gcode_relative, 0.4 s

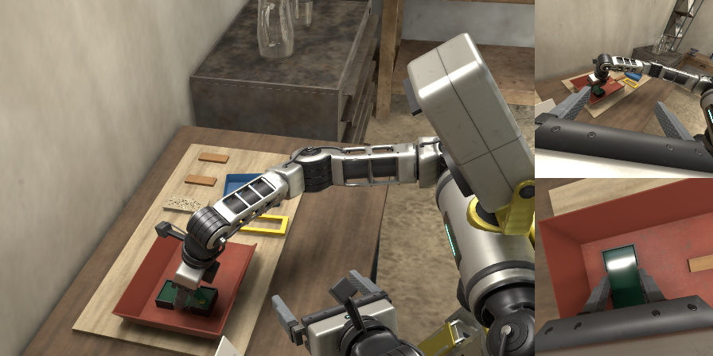R 612 -50 46, 35 -9 -93, -25 -97 0, 50. L 349 187 315, 38 -87 -31, -92 -39 -3, 110. Base. Camera 366 736 960, 6 -78 -62, -100 -3 -6

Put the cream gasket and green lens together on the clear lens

T1 G91 G1 X0.1 Y0.2 Z-2.4 A0.0 B0.0 C0.0 S40.2
